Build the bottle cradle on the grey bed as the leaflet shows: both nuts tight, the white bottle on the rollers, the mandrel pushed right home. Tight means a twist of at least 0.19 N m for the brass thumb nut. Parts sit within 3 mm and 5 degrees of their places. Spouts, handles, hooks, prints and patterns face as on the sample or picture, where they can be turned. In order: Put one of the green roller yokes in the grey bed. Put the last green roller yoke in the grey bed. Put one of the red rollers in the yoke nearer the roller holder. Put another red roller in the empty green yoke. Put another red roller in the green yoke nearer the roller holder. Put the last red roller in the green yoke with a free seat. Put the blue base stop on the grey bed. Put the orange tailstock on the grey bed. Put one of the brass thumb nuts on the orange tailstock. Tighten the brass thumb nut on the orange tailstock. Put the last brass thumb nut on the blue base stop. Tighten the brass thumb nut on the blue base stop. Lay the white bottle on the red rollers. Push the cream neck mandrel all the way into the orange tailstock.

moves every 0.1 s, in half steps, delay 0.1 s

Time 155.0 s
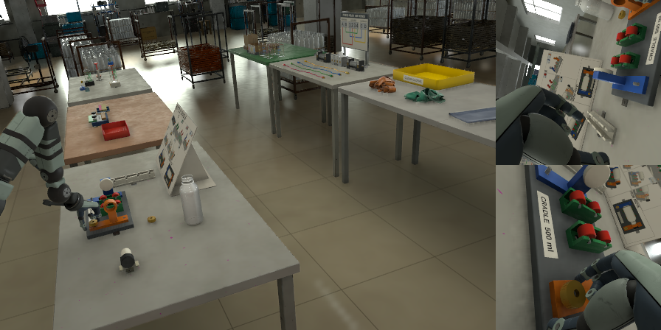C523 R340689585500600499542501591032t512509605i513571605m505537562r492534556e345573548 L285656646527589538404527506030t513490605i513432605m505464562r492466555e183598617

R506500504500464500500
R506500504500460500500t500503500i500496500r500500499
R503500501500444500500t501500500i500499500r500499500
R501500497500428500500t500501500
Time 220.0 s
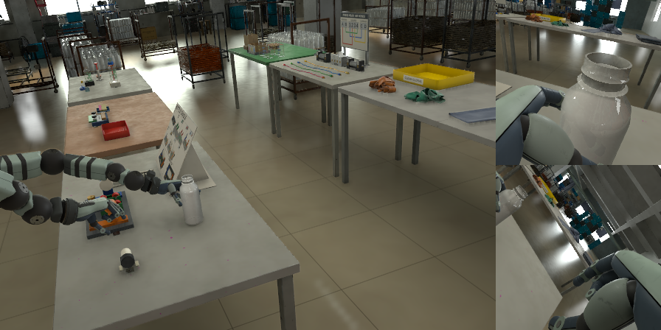C523 R397641497542589520571455554028t512511604i513567605m506536562r492534555e335558431 L430675591570555455446500416081t512510603i520411604m505410605r491466556e315631598

Lt500486501i500511501m500510500
Lt500488500i500510500m500511500
Lt500494500i500511500m500511500
Lt500499500i500499500m500511500
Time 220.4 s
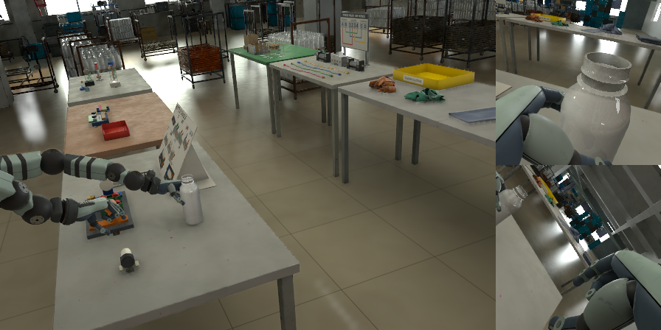C523 R397641497542589520571455554028t512511604i513567605m506536562r492534555e335558431 L430675591570555455446500416064t512498604i520422605m505421605r491466556e315631598

Lt500493501i500501501m501500500
Lt500486500i500502500m500500499r500500498
Lt500481500i500506501m500502500
Lt501485500m500505500r500500497
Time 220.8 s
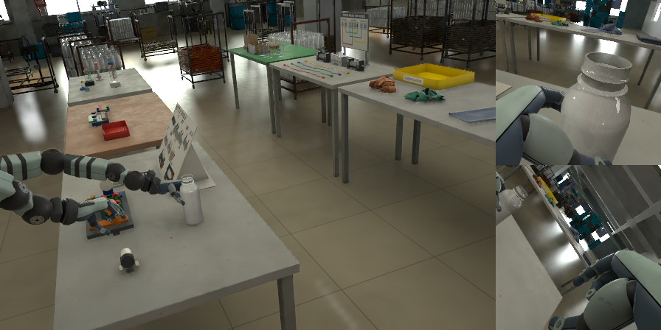C523 R397641497542589520571455554028t512511604i513567605m506536562r492534555e335558431 L430675591570555455446500416063t512496604i520421605m505421605r491466555e315631598

Lt501487500i499508501m500507500
Lr500500498
Lr500500498
hold
Lr500500498
L497494499
L496486499r500499498
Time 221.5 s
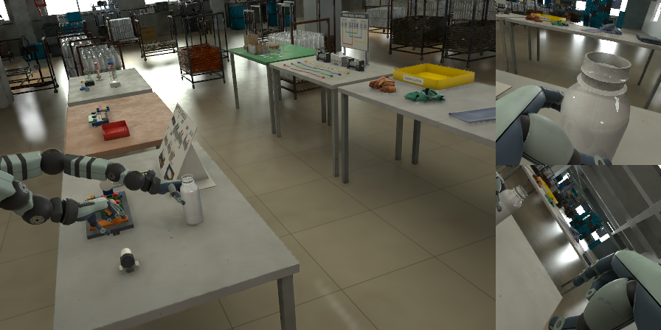C523 R397641497542589520571455554028t512511604i513567605m506536562r492534555e335558431 L430675591570555455446500416062t513495605i520421606m505421605r491466551e315631598

L488474502503502503500
L477458505507506510500e485470519
L461444510514510517500r500499498e481458525
L448430515518512524500
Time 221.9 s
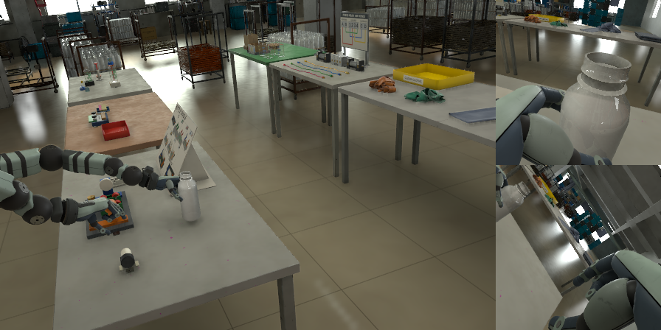C523 R397642497541589520571455554028t512511604i513567605m506536562r492534555e335558431 L428670592567559455444500417062t513496605i520421606m505421605r491465549e313627601

L437430518522514529500
L426442520525516532500
L418456520530518534500
L415472523535520537500
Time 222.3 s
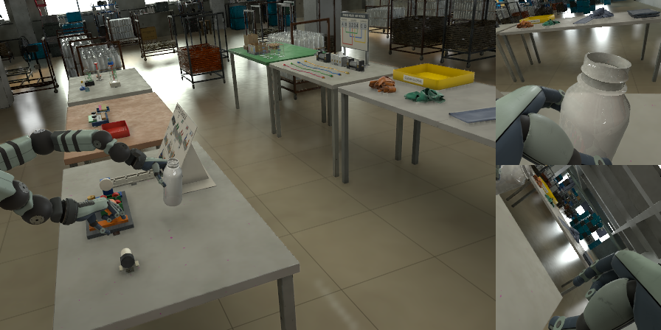C523 R397641498542589520571455554028t512511604i513567605m506536562r492534555e336558431 L414657596549578460436501423062t513496605i520421606m505421605r491464547e306612607

L411484525538522538500
L407492524538522538500
L405496524541520535500e477470505
L406498522543520535500
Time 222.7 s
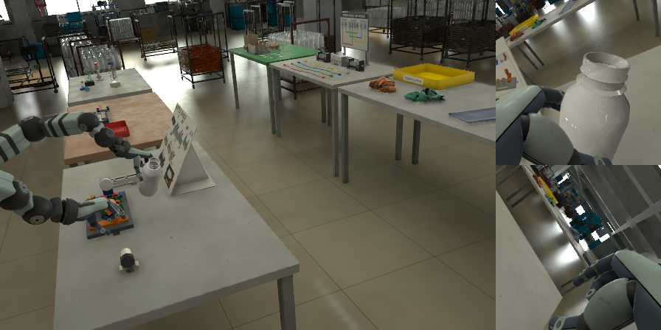C523 R397641498542589520571455554028t512511604i513567605m506536562r492534555e336558431 L394653602519596479424501435062t513496605i520421606m505421605r491464547e300601609

L406500522544522532500e475464502
L410502521543522528500e473448496
L416508519542518526500e474446492
L423512516538516521500e480456490
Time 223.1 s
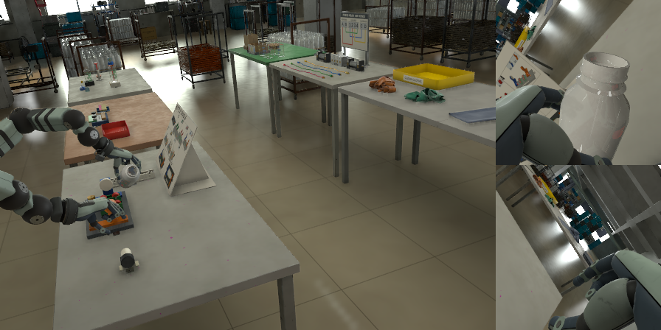C523 R397641498542589520571455554028t512511604i513567605m506536562r492534555e335558431 L373654609495599510415501448062t513496605i520421606m505421605r491464547e293593610

L433516515533516519500e484466490
L439520513528514516500e490470489
L447524511525510513500e498472486
L454522508522508510500e503476484
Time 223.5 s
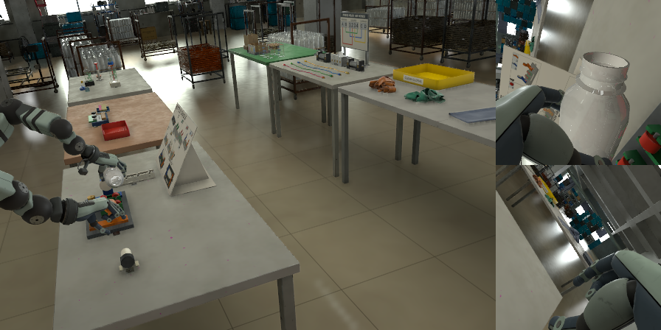C523 R397641498542589520571455554028t512511604i513567605m506536562r492534555e336558431 L357657613484591537409501459062t513496605i520421606m505421605r491464547e288584608

L464516505520508508500e506482486
L474510504513506506500e506486487
L486506502508502504500e508492491
L494502500e505498496
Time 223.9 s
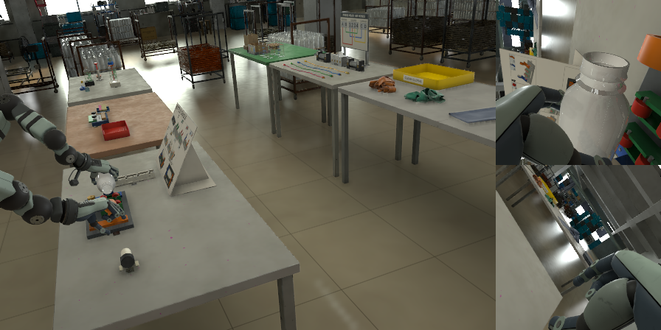C523 R397641497542589520571455554028t512511604i513567605m506536562r492534555e336558431 L349661616481584550407500464062t513496605i520421606m505421605r491464547e288580605

Le502500499
hold
hold
L498504501
L496514501501502502500
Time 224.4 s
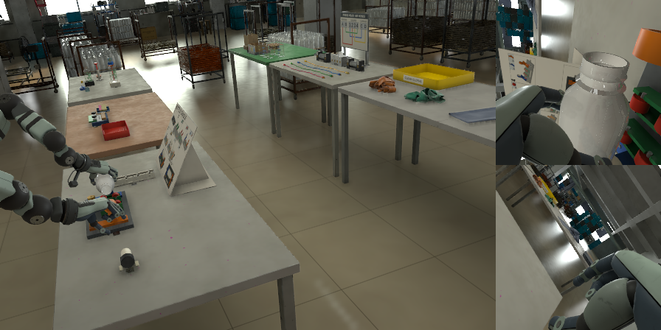C523 R397641498542589520571455554028t512511604i513567605m506536562r492534555e336558431 L348661616480583552407500464062t513496605i520421606m505421605r491464547e289580605

L497524503
L497532503503500501500
L497534503
L496532501
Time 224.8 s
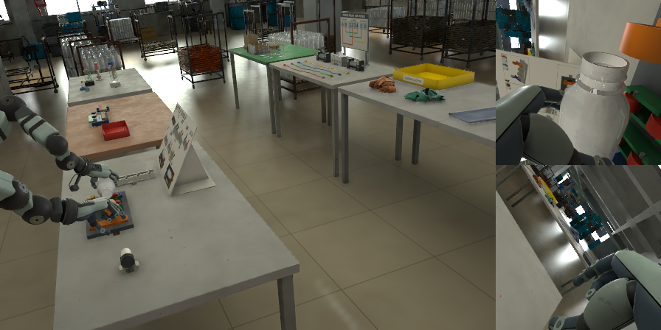C523 R397641498542589520571455554028t512511604i513567605m506536562r492534555e336558431 L348666617480583552406499465062t513496605i520421606m505421605r491464547e291582605

L496526501
L496518499
L497508499
Lt499488499i500508500r500499500
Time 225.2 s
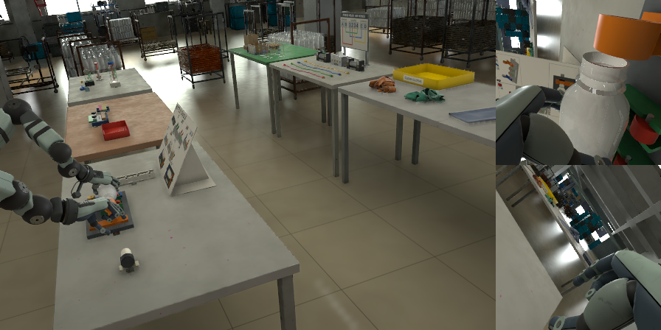C523 R397641498542589520571455554028t512511604i513567605m506536562r492534555e336558431 L348673617480582553406499465062t513496605i520421606m505421605r491464547e294585606

hold
hold
hold
L497500499t501487500i500506501m499505500
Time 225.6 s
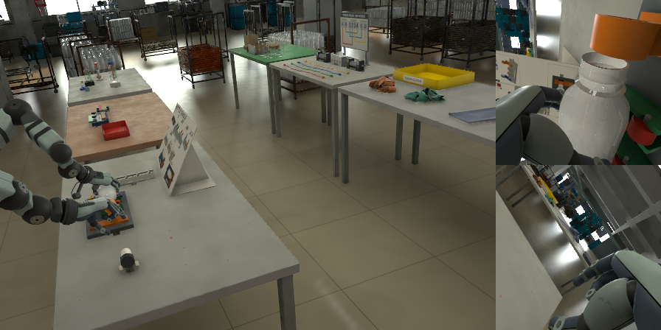C523 R397641498542589520571455554028t512511604i513567605m506536562r492534555e336558431 L348673617480582553406499465062t512496604i520422605m505422605r491464547e294585606

L499504498
L499506498
L497506499
L497508499
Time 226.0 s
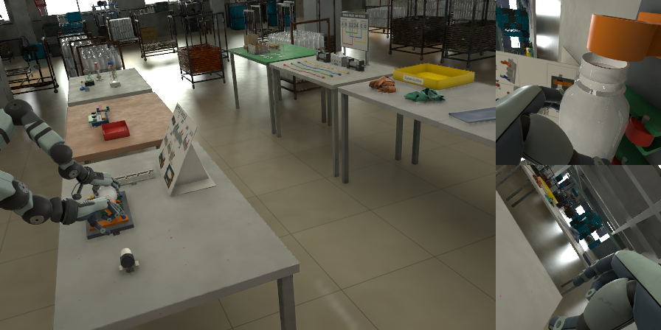C523 R397641498542589520571455554028t512511604i513567605m506536562r492534555e336558431 L348674617480583553406499465062t512496604i520422606m505421605r491464547e294586606

L497508499
L500506500500498500500
L500504500
L497502499
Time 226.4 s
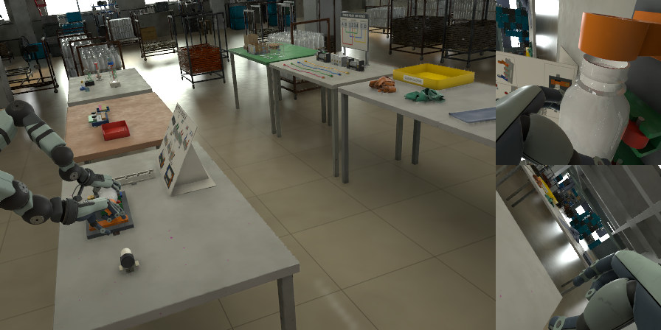C523 R397641498542589520571455554028t512511604i513567605m506536562r492534555e336558431 L348676617479583553407499464062t512496604i520421606m505421605r491464547e296587606

hold
hold
R498500501i500501500 Lt503488500
R497506505502500506500t501496500i500504500 L497500499t501494500i500503500m500503500
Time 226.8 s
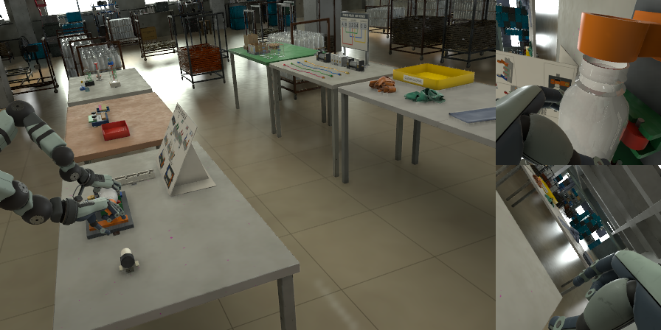C523 R397641497542589520571455554028t512511604i513567605m506536562r492534555e336558431 L348676617479583553407499464062t511496604i520421606m505421605r491464547e296587606

R495516510506502513500t501494500i500506500 L497498499t499500500i500499500m500500501
R494532519511504520500t500495500 Lt500501500m500499500
R493544530516504529500 Lt500501500
R489556537520504536500 Lt500501500i500499500m500499499
